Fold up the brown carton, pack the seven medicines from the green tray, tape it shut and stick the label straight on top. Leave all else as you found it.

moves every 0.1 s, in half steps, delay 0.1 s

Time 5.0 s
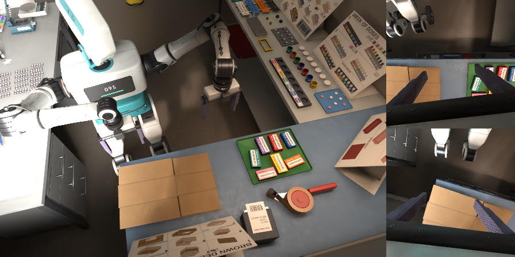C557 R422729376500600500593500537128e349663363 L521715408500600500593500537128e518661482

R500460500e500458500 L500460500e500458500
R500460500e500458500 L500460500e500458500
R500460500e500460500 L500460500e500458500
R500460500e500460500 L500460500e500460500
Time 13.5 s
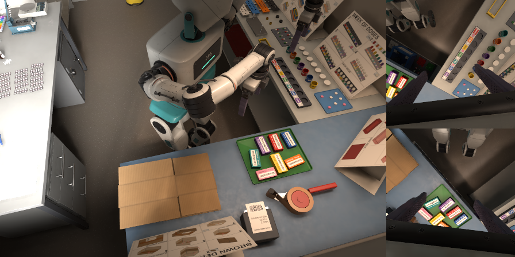C557 R552709413500600500560500580128e499640364 L620695492500600500560500580128e576637557

B500500416
B500500418
B500500419
B500500421
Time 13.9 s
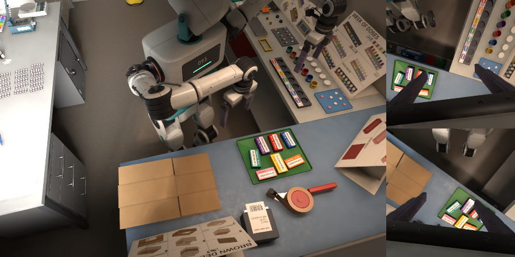C557 R535709397500600500578500563128e471640363 L620695456500600500578500562128e594637530

B500500424
B500500427
B500500430
B500500434
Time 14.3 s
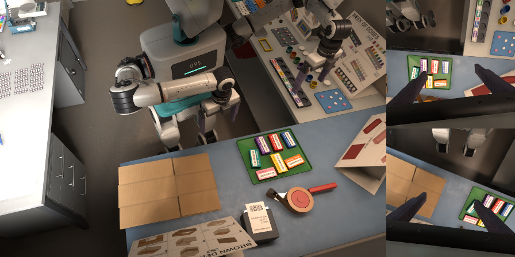C557 R516709387500600500590500543128e446640368 L613695424500600500590500543128e605637502

B500500439
B500500445
L501500502 B500500450
B500500455
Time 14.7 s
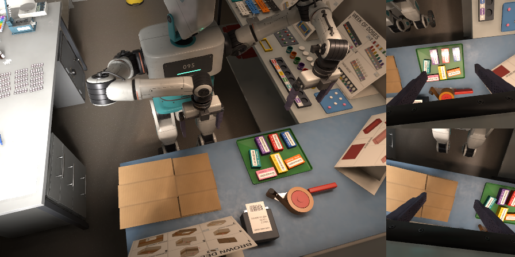C557 R500709381500600500597500526128e427640376 L602695401500600500597500526128e608637478

R503500500 B500500461
B500500468
B500500474
L503500500 B500500481
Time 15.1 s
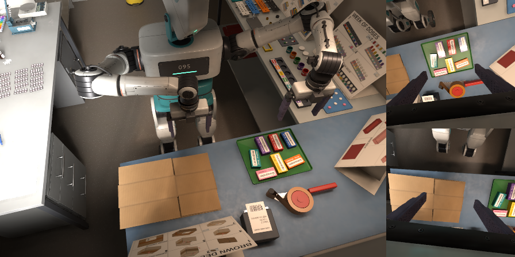C557 R490709380500600500599500515128e416640383 L593695388500600500599500515128e608637462

B500500488
L501500502 B500500494
hold
hold
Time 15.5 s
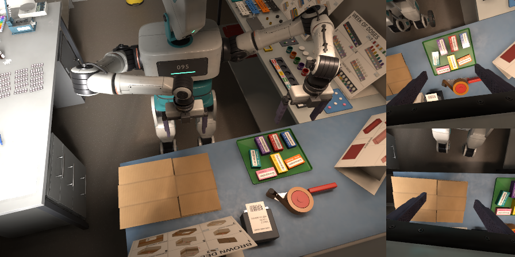C557 R487709380500600500599500512128e412640386 L591695384500600500599500511128e607638457

R478512486500512500500
R453526472500524500500
R435536463500532500500
R424542455500540500500
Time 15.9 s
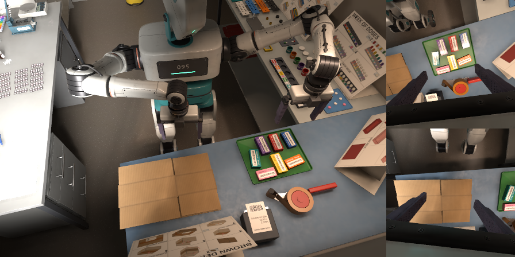C557 R480712376500600500600500500128e408641386 L591695385500600500599500511128e607638457

R415548450500546500500e429522511
R409552447500548500500e427526515
R405552445500550500500e429528518
R404554443500552500500e435530519
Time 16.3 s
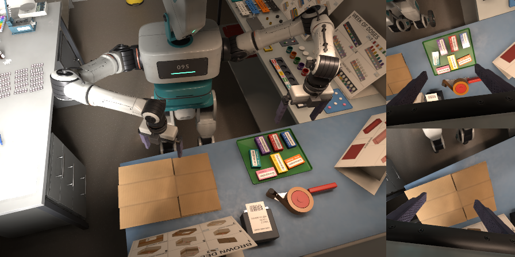C557 R461723365500600500594500466128e392646388 L591695385500600500599500511128e607638457

R404552443498550501500e441532520
R405552445500548503500e448532520
R406552444501550502500e457530518
R406554444500550500500e463528517
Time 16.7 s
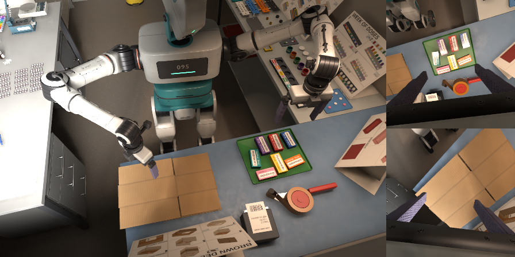C557 R440735353500600500574500433128e379654392 L591695385500600500599500511128e607638457

R405554445498550501500
R405552445498550501500
R411548447498548501500
R420544453498542501500
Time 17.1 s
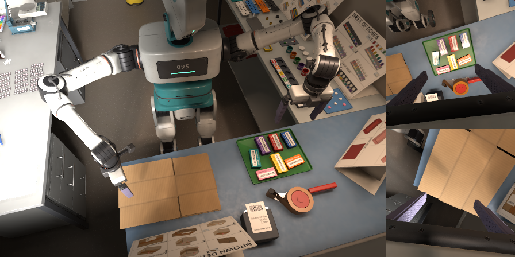C557 R419746341500600501543500410128e372660396 L591695385500600500599500511128e607638457

R433536461498534501500
R448528468498528501500
R470516482498516501500
hold
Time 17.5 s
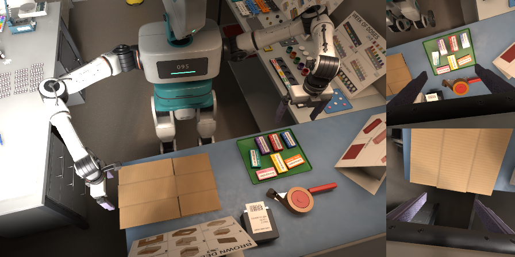C557 R406754333500600500520500402128e370665396 L591695385500600500599500511128e607638457

hold
R502500499500500500500
hold
R500500500
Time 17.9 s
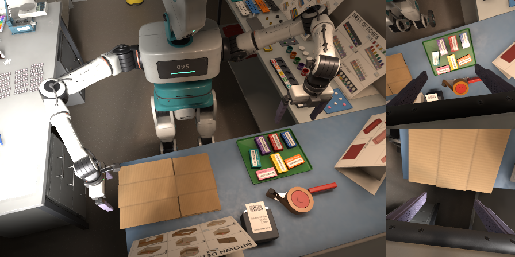C557 R406754333500600500519500402128e370666396 L591695385500600500599500511128e607638457

hold
L502502499
L502506496498496501500
L503512493495492503500
L505520489493488505500
